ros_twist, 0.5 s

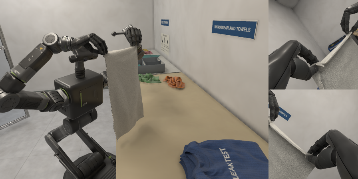R 433 -120 1321, 61 43 -67, 55 38 74, 0, tips 14 38 124, 21 52 126, 4 52 126, -12 47 122, -28 49 109. L 434 98 1320, 52 -52 -67, -47 48 -74, 0, tips 14 -39 123, 22 -54 126, 7 -54 127, -13 -48 121, -28 -49 109. Base. Camera 1021 -703 1458, -55 74 -37, 82 58 -6

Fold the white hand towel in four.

right_twist: {linear: {x: -0.030, y: 0.061, z: -0.014}, angular: {x: -0.01, y: 0.02, z: -0.02}}
right_gripper: {position: 0.000}
right_thumb: {thumb_x: 0.000, thumb_y: 0.000, thumb_z: 0.000}
right_index: {index_x: 0.000, index_y: 0.000, index_z: 0.000}
right_middle: {middle_x: 0.000, middle_y: 0.000, middle_z: 0.000}
right_ring: {ring_x: 0.000, ring_y: 0.000, ring_z: 0.000}
right_little: {little_x: 0.000, little_y: 0.000, little_z: 0.000}
left_twist: {linear: {x: -0.027, y: 0.065, z: -0.009}, angular: {x: 0.01, y: 0.02, z: -0.03}}
left_gripper: {position: 0.000}
left_thumb: {thumb_x: 0.000, thumb_y: 0.000, thumb_z: 0.000}
left_index: {index_x: 0.000, index_y: 0.000, index_z: 0.000}
left_middle: {middle_x: 0.000, middle_y: 0.000, middle_z: 0.000}
left_ring: {ring_x: 0.000, ring_y: 0.000, ring_z: 0.000}
left_little: {little_x: 0.000, little_y: 0.000, little_z: 0.000}
cmd_vel: {linear: {x: 0.000, y: 0.000}, angular: {z: 0.000}}
